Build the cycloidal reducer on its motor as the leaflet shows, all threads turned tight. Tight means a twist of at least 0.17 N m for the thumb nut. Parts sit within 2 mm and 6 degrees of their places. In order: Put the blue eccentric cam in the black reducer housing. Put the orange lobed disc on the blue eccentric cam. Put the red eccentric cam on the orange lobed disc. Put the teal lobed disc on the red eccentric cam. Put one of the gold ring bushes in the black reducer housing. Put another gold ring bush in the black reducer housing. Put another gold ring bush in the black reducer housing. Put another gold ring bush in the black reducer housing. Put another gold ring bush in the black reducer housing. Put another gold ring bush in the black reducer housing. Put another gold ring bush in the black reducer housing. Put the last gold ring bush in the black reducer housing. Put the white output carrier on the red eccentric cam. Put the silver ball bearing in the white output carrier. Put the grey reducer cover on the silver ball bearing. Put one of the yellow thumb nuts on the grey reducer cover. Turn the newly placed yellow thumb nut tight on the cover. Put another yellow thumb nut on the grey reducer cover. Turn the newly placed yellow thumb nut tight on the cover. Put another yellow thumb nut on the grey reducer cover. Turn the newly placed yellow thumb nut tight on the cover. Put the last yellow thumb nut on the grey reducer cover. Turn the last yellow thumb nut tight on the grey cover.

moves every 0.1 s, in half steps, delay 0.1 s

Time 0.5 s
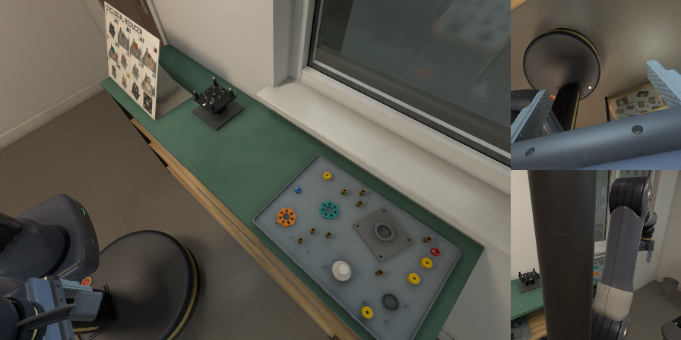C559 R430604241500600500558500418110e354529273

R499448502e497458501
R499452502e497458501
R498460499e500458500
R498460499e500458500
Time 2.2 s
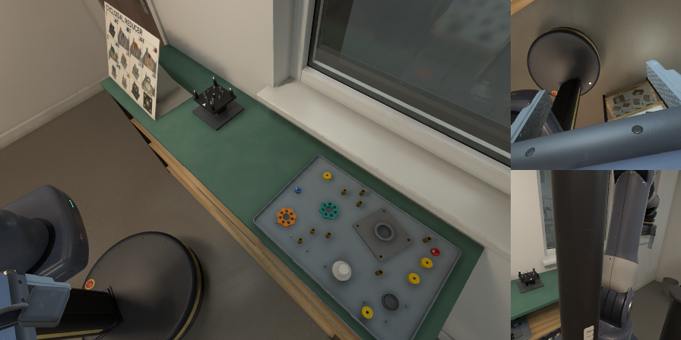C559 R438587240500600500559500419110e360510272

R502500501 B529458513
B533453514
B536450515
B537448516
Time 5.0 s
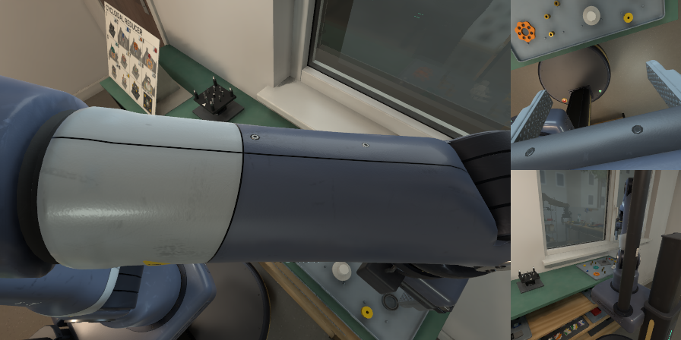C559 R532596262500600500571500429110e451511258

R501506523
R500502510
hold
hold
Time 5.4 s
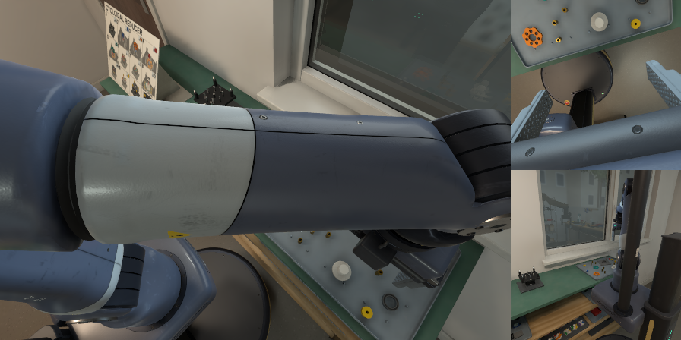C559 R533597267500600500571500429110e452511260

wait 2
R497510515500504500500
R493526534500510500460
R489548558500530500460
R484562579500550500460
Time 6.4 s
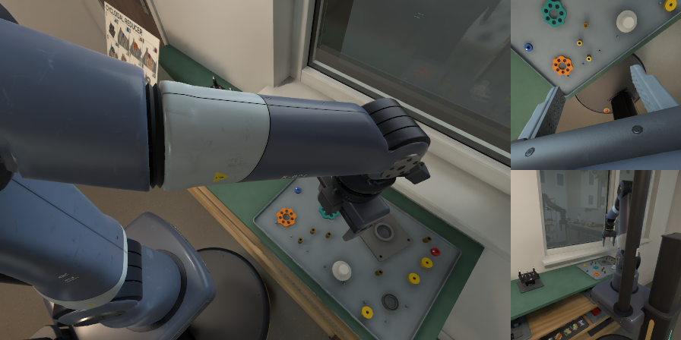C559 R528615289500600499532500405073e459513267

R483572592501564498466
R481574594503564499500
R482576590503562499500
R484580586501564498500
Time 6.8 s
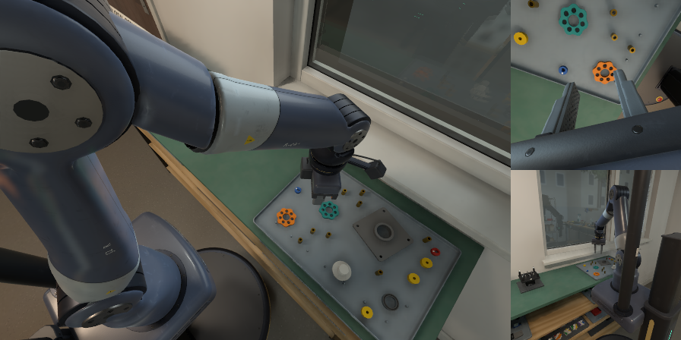C559 R524631309500600499485499401037e467518278

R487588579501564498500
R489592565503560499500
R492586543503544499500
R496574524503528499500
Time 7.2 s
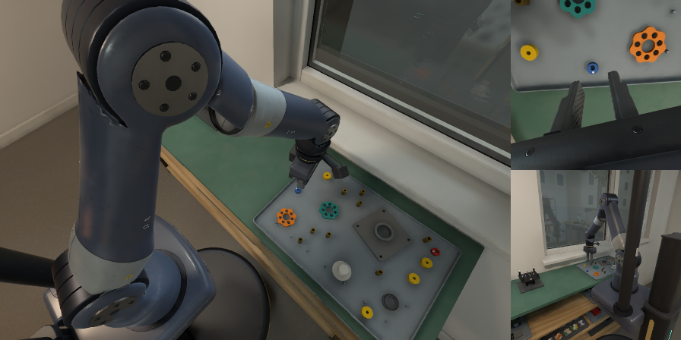C559 R521650326500600499442500419030e476528292

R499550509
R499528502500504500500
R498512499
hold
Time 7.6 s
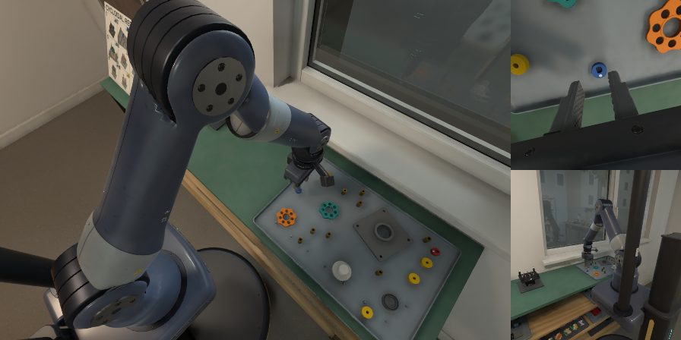C559 R520662330500600500432500427030e481535298

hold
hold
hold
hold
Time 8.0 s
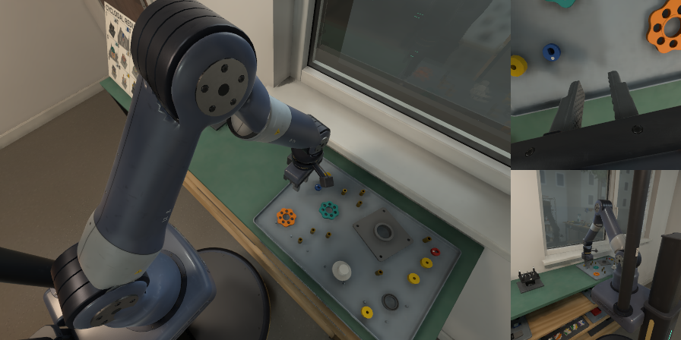C559 R520663330500600500431500427030e481536298

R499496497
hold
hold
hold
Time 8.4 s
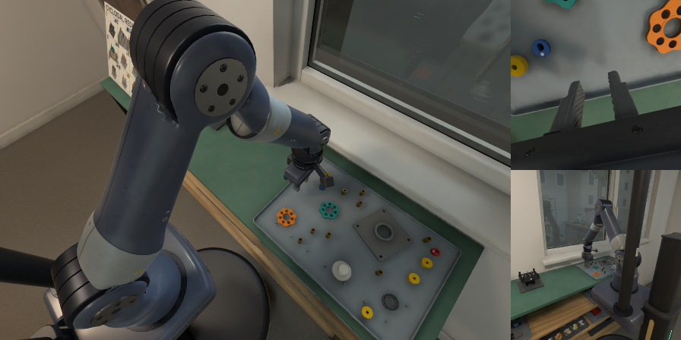C559 R520662330500600500432500427030e481535298

R517494500500524500500
R535488502500552500500
R549486502500576500500
R558486504501592498500
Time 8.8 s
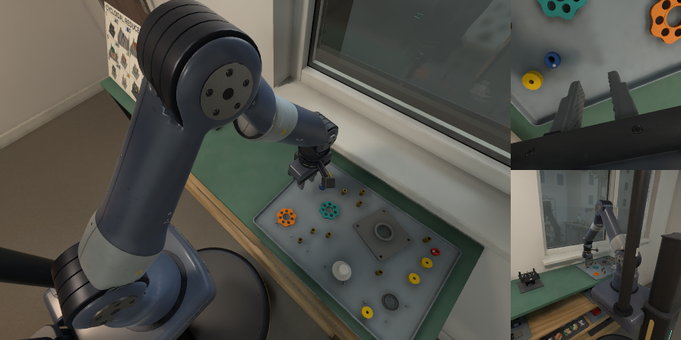C559 R526661330500600500415500447030e482536297

R558494504501590498500
R551502504500578500500
R533512501500546500500
R514516500
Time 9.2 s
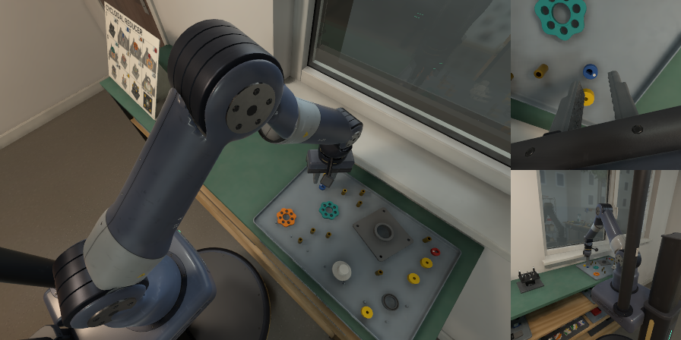C559 R538661331500600500400500506030e488541297

R503512499
hold
hold
hold
R498520499
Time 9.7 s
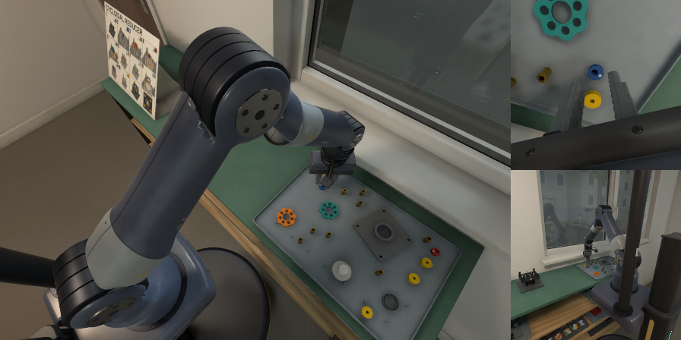C559 R539663331500600500400500508030e489543298

R500540500
R500538500
R500522500
R498512499
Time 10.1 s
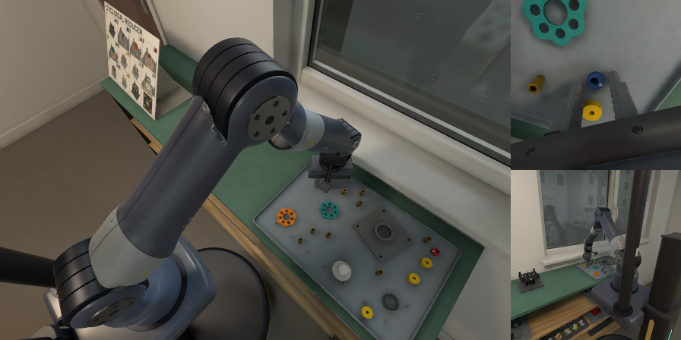C559 R539670331500600500400500508030e492547299

R498510499
hold
hold
R499498497500502500470
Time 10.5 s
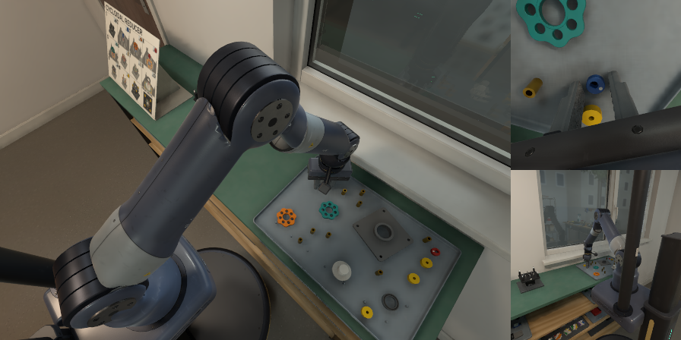C559 R539672332500600500400500508030e493548300

R499498497
hold
hold
hold
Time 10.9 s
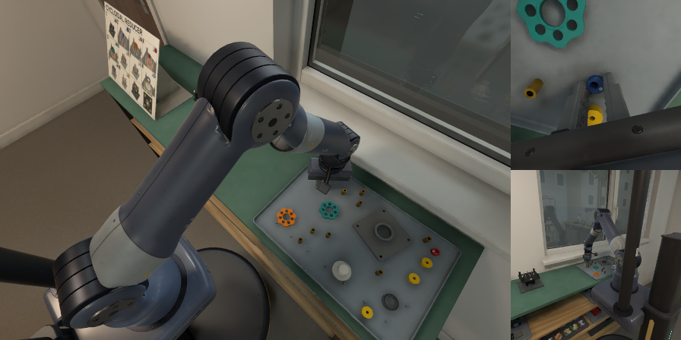C559 R539672331500600500400500509019e493548300

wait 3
R497478501
R491456506500496500500
R469442527500478500500
R444440554500456500500
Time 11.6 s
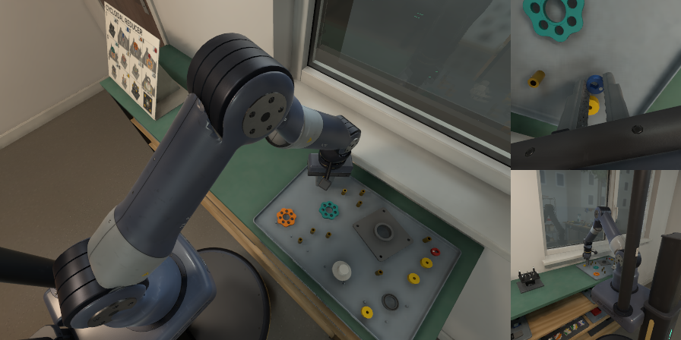C559 R537665333500600500400500506019e491545299

R424448572500430500500
R416460580500412500500
R410470584500402500500
R411474584501402503500
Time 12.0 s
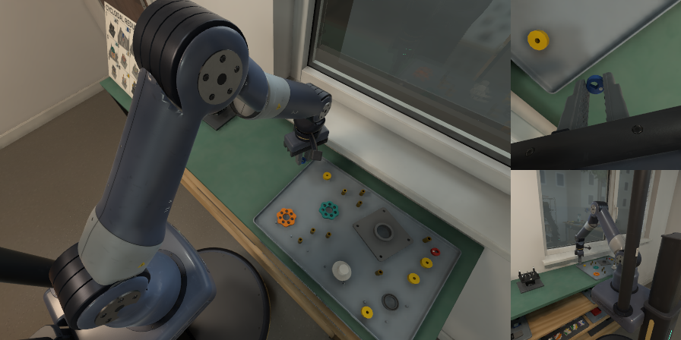C559 R521655349501600500413500451019e479538304

R413472584501402503500
R412472585502402501500
R411474584500402500500
R412474582500402500500
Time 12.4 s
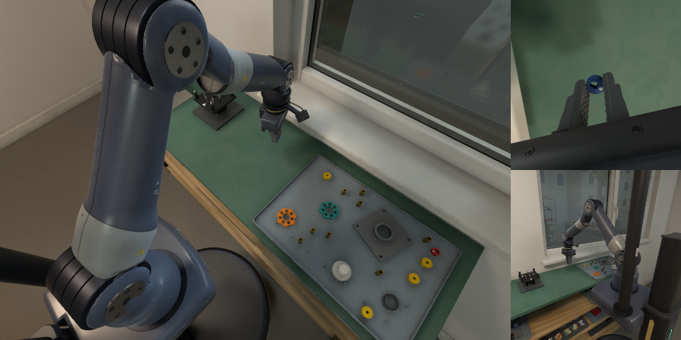C559 R501650368500600500469500405019e467536312

R411474584499400502500
R412474585501402503500
R412474585502400501500
R413472584502402501500
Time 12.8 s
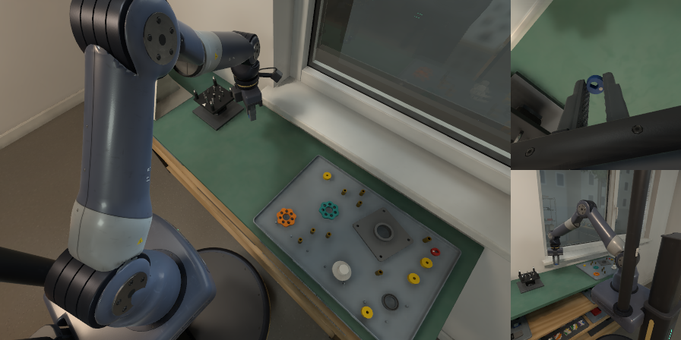C559 R482644387500600500542500409019e457538320

R413474584500402500500
R413474584500402500500
R413478584500406500500
R417482579500412500500
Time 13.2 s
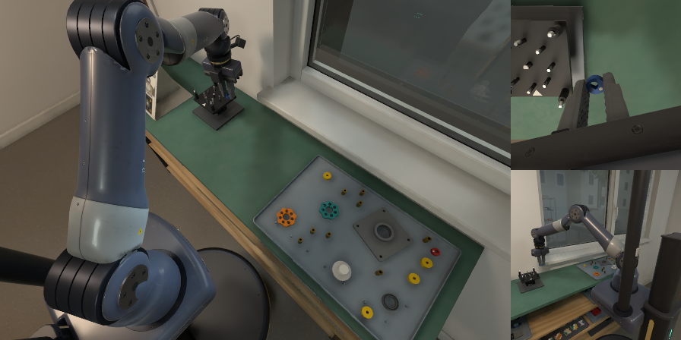C559 R462639406501600500593499462019e447544329

R431496564502440501500
R449508545502470501500
R472514527
R489516509
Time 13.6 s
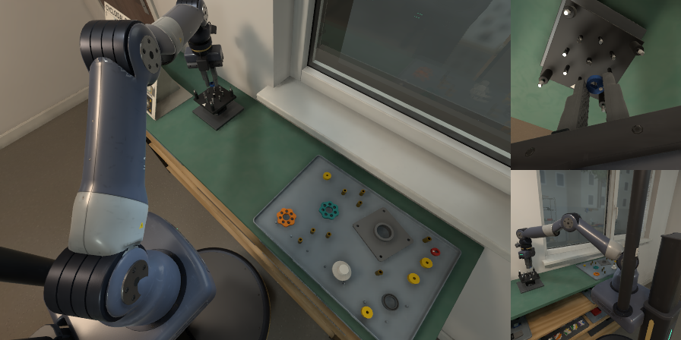C559 R449639419500600500600500500019e440556337

R498512499502500501500
R499510497
R501504498
hold
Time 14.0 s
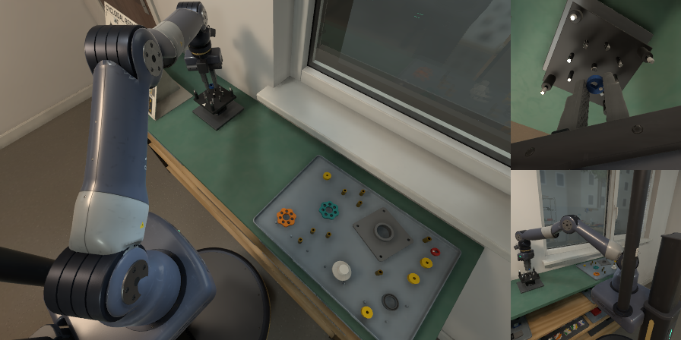C559 R448642420500600500600500500019e439558339

hold
R501498496
hold
R499510497500498500500
R498532499500492500500
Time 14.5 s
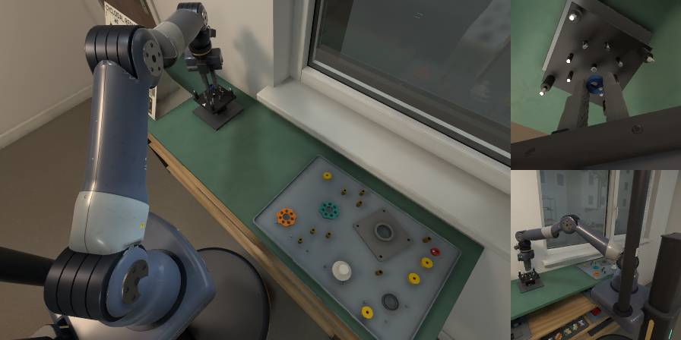C559 R448643420500600500600500500019e439558339

R498542499500490500500
R498532499
R501522498
R501518498
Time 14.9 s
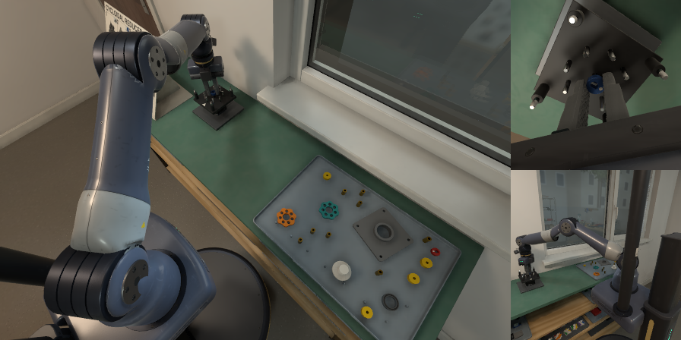C559 R448650420500600500600500505019e439562340

R499518497
R499516497
R499508497
hold
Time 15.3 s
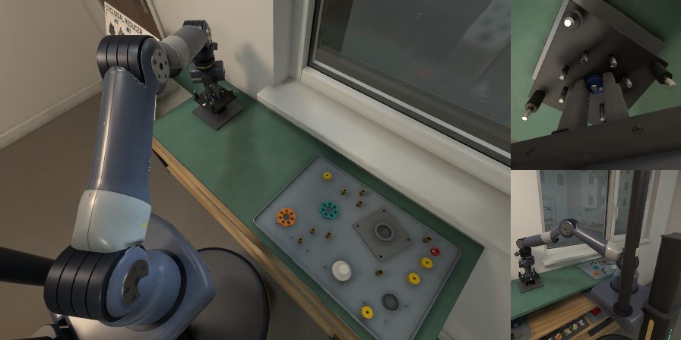C559 R448654420500600500600500505019e439564341

hold
R499498497500500500510
R499498497500500500507
hold
hold
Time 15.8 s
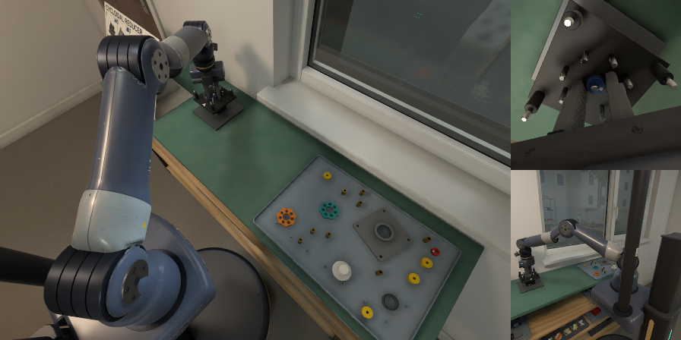C559 R448654420500600500600500505026e439564341

R499488497
R499472497
R505454489500500500540
R513444475500500500540
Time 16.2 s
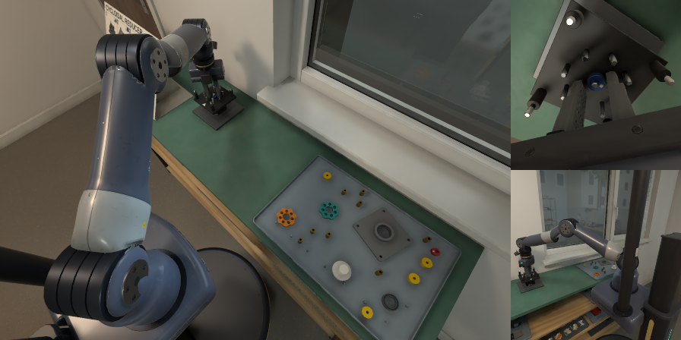C559 R448652420500600500600500505026e439563341

R527448446500506500540
R545466410500512500533
R559484386500518500500
R561498379500520500500
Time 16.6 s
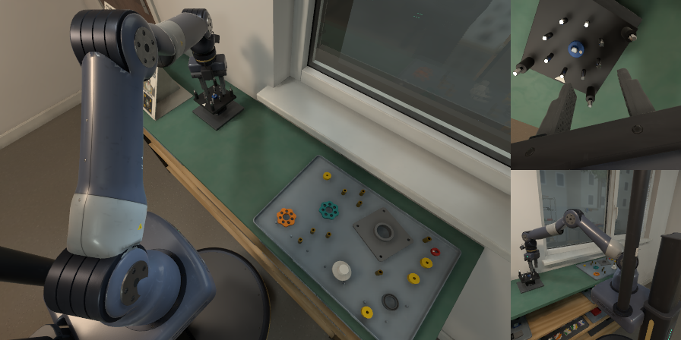C559 R454642409500600500600500500054e442548332

R562504378500522500500
R562506378500522500500
R564506379498522499500
R564508379497522501500
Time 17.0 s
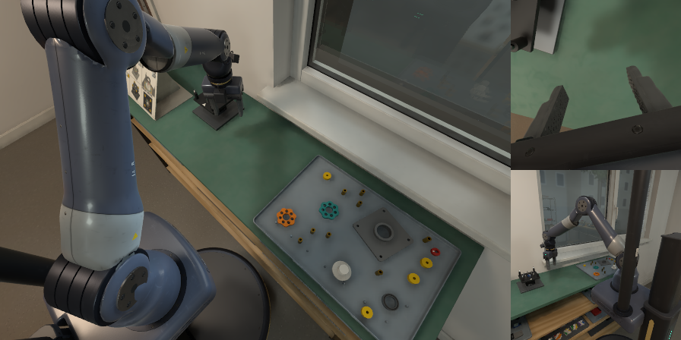C559 R468643383500600501599500484069e448532317

R561508379499522502500
R561506379500522500500
R561506379498522499500
R564506379498522499500
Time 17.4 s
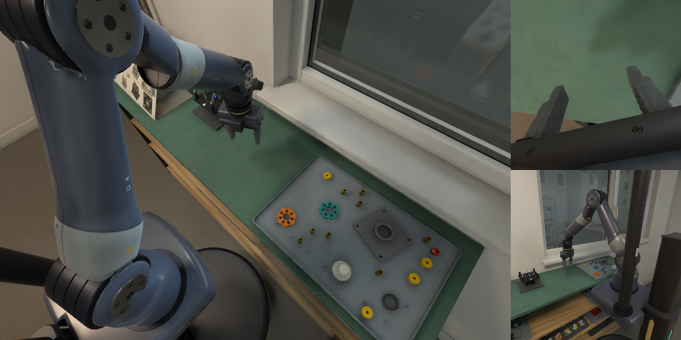C559 R481644357500600501595501468069e454525304

R563506381498520499500
R563508381498520499500
R562512382498522499500
R563520381500522500500
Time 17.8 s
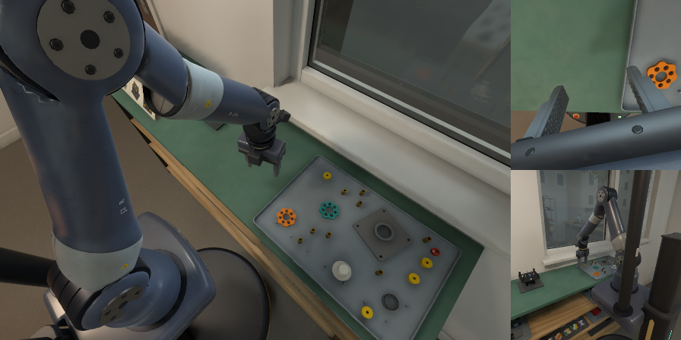C559 R495646331500600500588500453069e460520292

R554534397500518500500
R542552422498514499500
R527554453
R514542480498502499500
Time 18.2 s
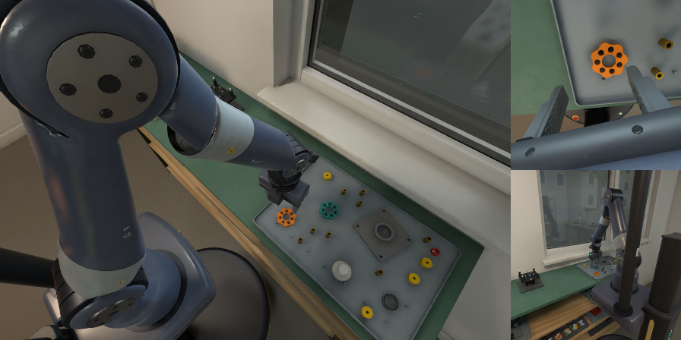C559 R507654309500600501581501441069e470522284

R505528493
R501518498
R500510500
hold
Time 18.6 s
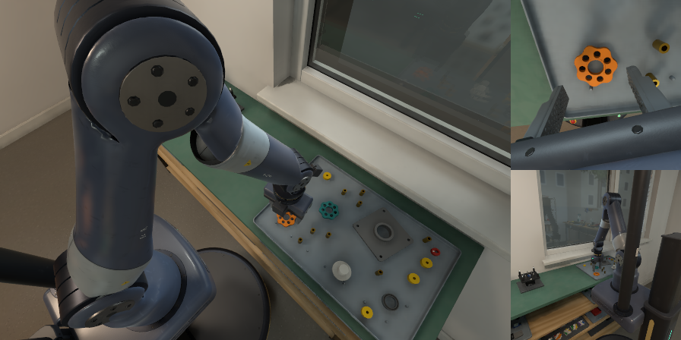C559 R508661306500600500580500440069e476526286

hold
hold
R501524498
R503546499
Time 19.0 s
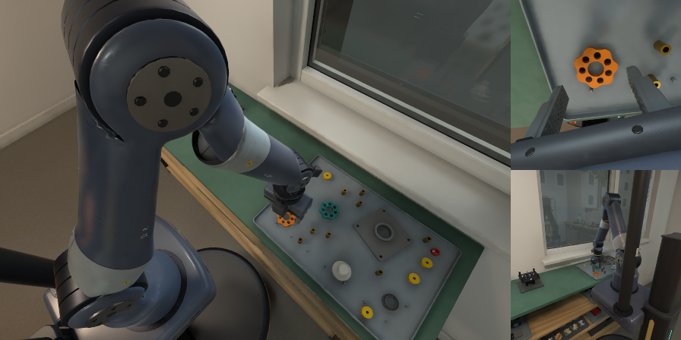C559 R508662307500600500580500440069e476526286

R501544498
R498528499
R498516499
R500512500
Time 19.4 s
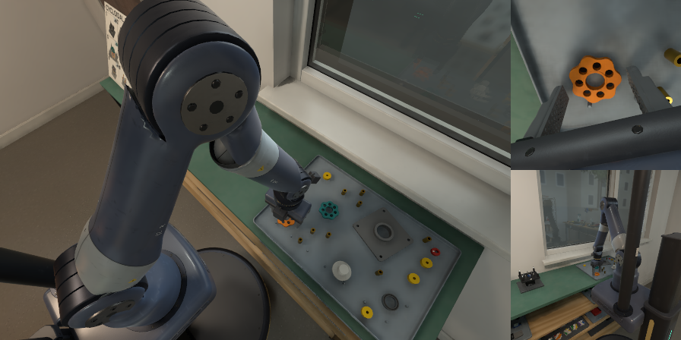C559 R509670306500600500580500440069e482532290

hold
hold
hold
R499500497500502500460
R499500497500502500460
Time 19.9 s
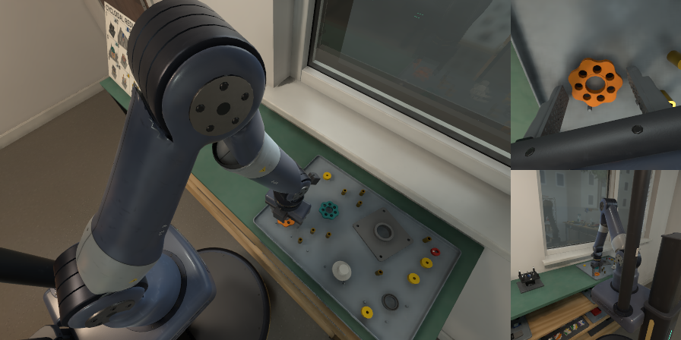C559 R509671307500600500580500440069e483533290

R498498499500500500460
R500498500500500500460
R500500500500500500490
R498500499500500500490
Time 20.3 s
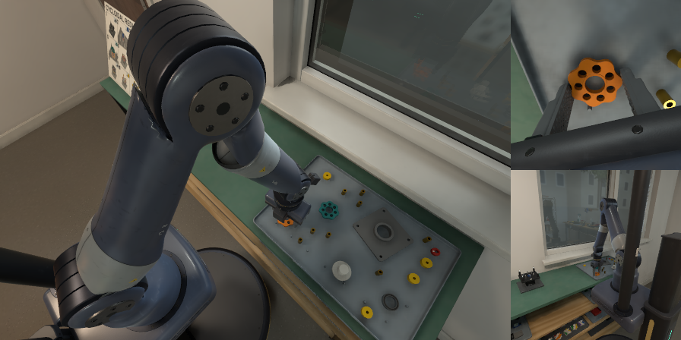C559 R509671306500600500580500440056e483533290

R498498499500500500490
hold
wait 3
R500478500
R494456508
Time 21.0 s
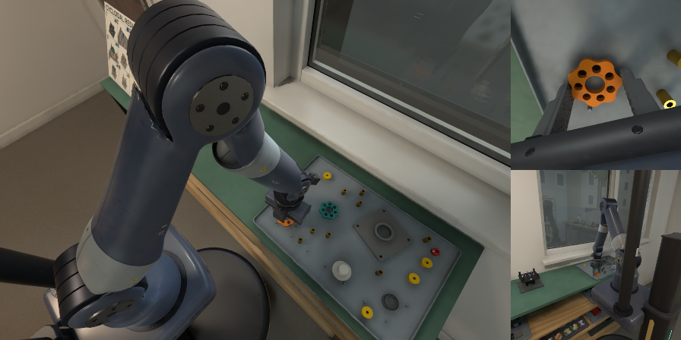C559 R509671307500600500580500440056e483533291

R477442537500508500500
R460440569500518500500
R448450593500528500500
R443464604502536501500
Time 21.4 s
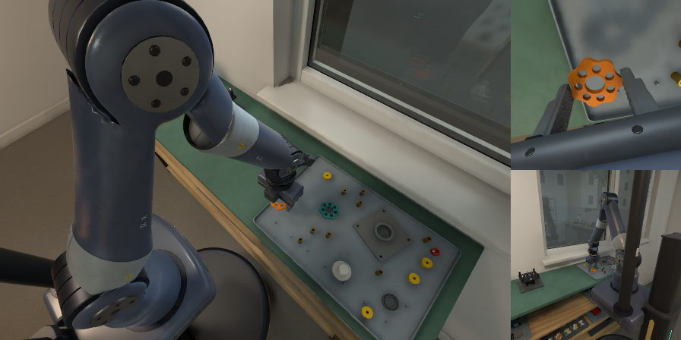C559 R503659317500600499574499432056e473526291

R442472608502540501500
R440474612502540501500
R440476609502540501500
R441476610502540501500
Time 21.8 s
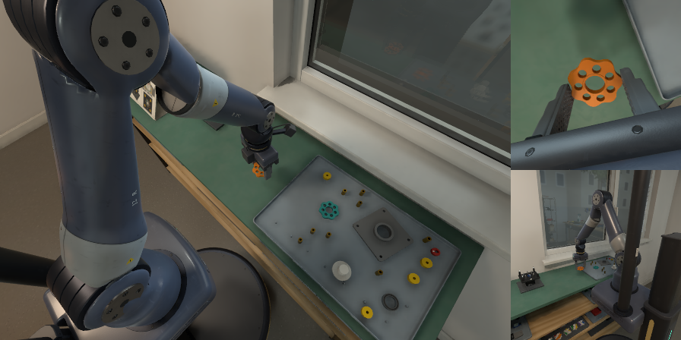C559 R490652341500600500551499414056e462525299

R441474610502540501500
R440474612502540501500
R440474612502540501500
R441476610500540500500
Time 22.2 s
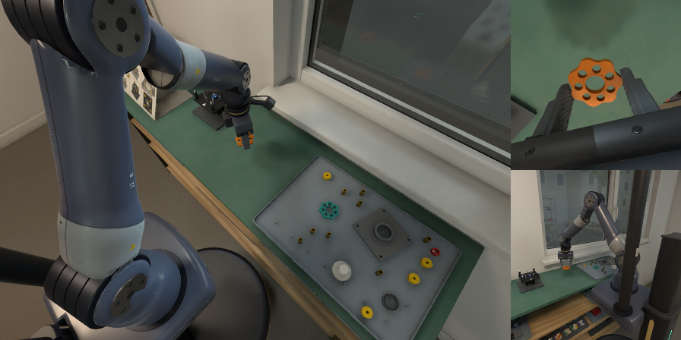C559 R477647366500600500523500403056e454528309

R440474609500540500500
R440474609503540499500
R441474610503540499500
R441476610502540501500
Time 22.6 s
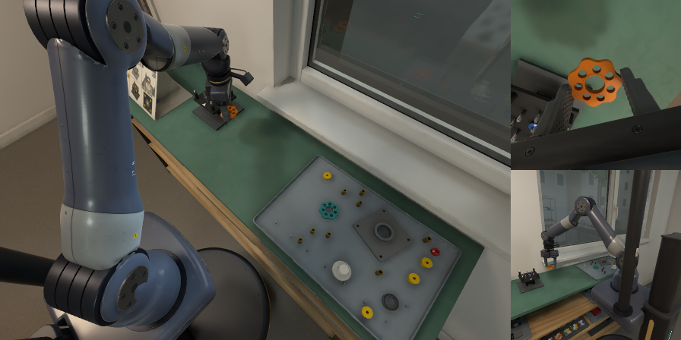C559 R464642390501600499493500400056e447535320

R442478608502538501500
R444482602503536499500
R454496585503524499500
R467508562502512501500
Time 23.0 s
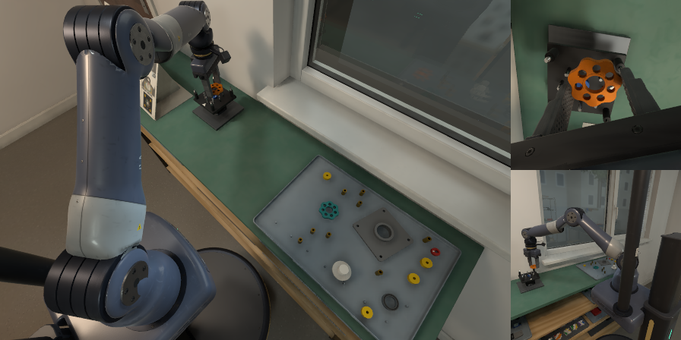C559 R451638413500600499466500406056e441548333

R482514534
R492516512
R499512502
R501510498
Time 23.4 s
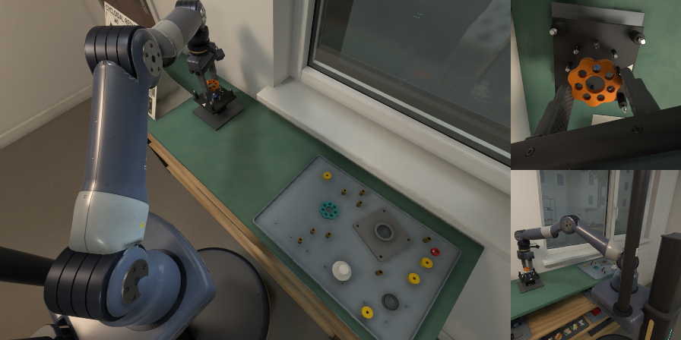C559 R447642420500600500463500407056e439558339

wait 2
R499498497
hold
R499500497
R501510498
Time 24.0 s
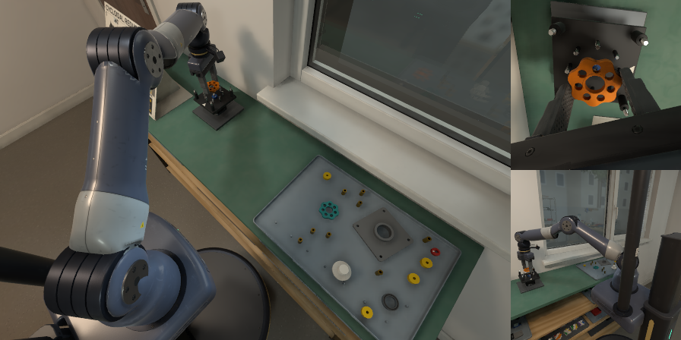C559 R447643420500600500463500407056e439559339

R502522497
R502524497
R499520497
R499518497
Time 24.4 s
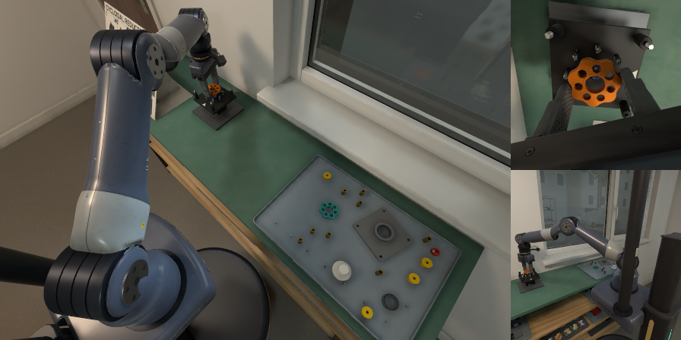C559 R448647420500600500463500407056e439561340

R499518497
R498522499500500500500
R498520499
R498516499
